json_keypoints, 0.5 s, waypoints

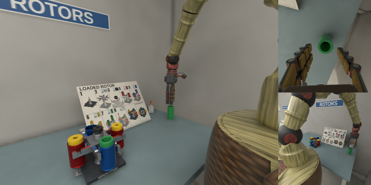R 647 -132 136, 0 1 -100, 58 -82 0, 62. Base. Camera -45 396 349, 91 -38 -18, -39 -92 -2
{"arm": {"points": [646.6, -132.3, 255.8, 623.4, -98.2, 135.9, 670.6, -165.1, 135.7]}, "base": [0.0, 0.0, 0.000]}

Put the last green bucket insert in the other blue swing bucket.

{"arm": {"points": [650.6, -133.2, 227.7, 627.5, -99.1, 107.8, 674.6, -166.0, 107.6]}, "base": [0.0, 0.1, 0.000]}
